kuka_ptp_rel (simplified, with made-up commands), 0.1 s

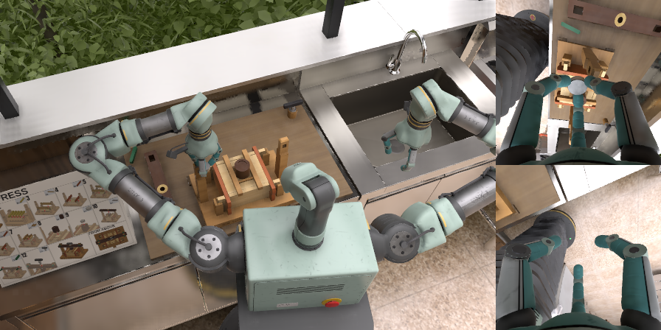R joints 131 70 -104 127 -109 126 -42, 332 -337 308, 0 0 -100, -57 -82 0, 59, tips 0 -38 146, 32 18 146, -33 19 146. L joints 108 53 -85 129 -112 123 93, 363 233 275, 1 1 -100, 54 84 1, 26, tips 0 19 147, 19 -11 147, -19 -11 147. Torso joints 401. Base. Camera -394 163 1352, 57 -4 -82, -7 -100 0

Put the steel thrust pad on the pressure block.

R: GRIP(59.2)
L: PTP_REL {A1 0.34, A2 -2.83, A3 -0.36, A4 -2.40, A5 0.22, A6 -0.37, A7 -3.43}
L: GRIP(10.5)
